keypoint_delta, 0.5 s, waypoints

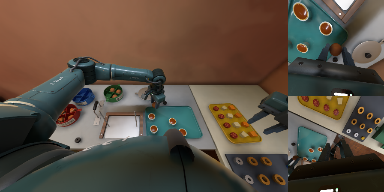R 412 326 146, 0 100 1, 62 1 -79, 37. L 66 482 354, 1 100 0, -45 0 89, 40. Base. Head 16 49. Camera 562, 0 75 66, 100 0 0

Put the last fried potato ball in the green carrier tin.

R500500500500500500500500500 L308486570503501495499500503 B500500500
